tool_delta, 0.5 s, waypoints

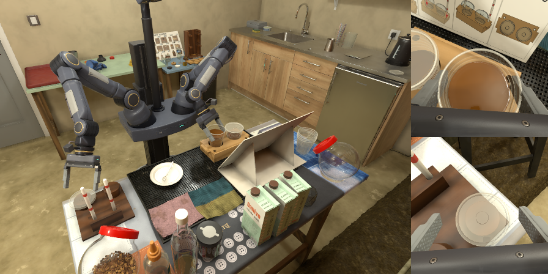R -476 683 635, -6 77 -64, -100 0 10, 108. L 63 664 963, 53 74 -40, -60 0 -80, 87. Base. Camera 782, 0 58 82, 100 0 0

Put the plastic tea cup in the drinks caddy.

R500500499 L479500524500500499498 B500500500
